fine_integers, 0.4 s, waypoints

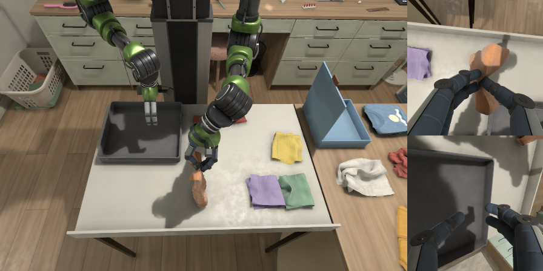R 271 -119 147, 47 -1 -88, 88 8 47, 33, tips 0 -26 146, 12 24 147, -12 24 147. L 507 68 216, 33 -1 -94, 0 -100 1, 0, tips 0 16 143, 12 1 146, -12 2 146. Base. Camera 828 35 868, -55 5 -83, 4 100 3
27129,-11911,14728,18586,20148,4506,3263,0,-2551,14568,1152,2433,14682,-1151,2411,14664,50704,6755,21632,30903,-32,5264,0,0,1590,14342,1151,121,14616,-1152,168,14554,0,0,0

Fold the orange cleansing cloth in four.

27073,-12006,14770,18574,20100,4604,3367,0,-2559,14563,1152,2514,14669,-1152,2409,14670,50857,10752,20632,31045,-43,5400,46,0,609,14003,1151,1166,14082,-1152,1135,14042,1,-7,0
